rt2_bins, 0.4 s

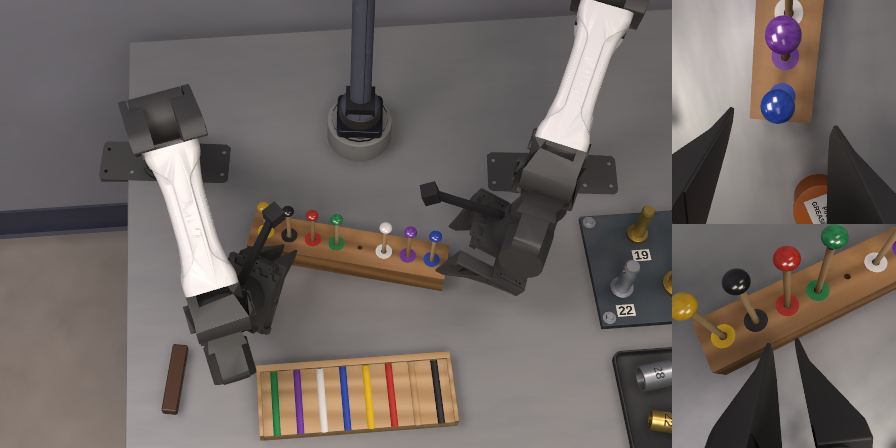R 254 -100 84, -58 40 -70, 46 88 12, 18. L 235 131 80, -1 -37 -93, -96 26 -10, 75. Camera 966 -9 1488, -48 -1 -88, -3 100 0

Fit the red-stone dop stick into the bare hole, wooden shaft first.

0 126 130 127 126 132 124 193 130 126 124 126 130 132 0
